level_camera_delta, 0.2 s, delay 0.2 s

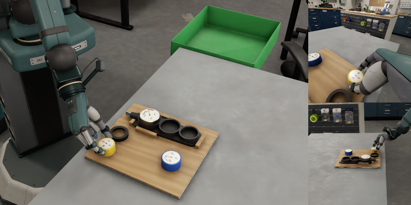R -119 689 694, 58 81 -12, -20 0 -98, 23, tips 15 20 124, 15 72 126, 6 44 72. Camera 726, 0 63 78, 100 0 0

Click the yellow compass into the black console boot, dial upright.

R500500500500499500485t501511498i502489498m500500495
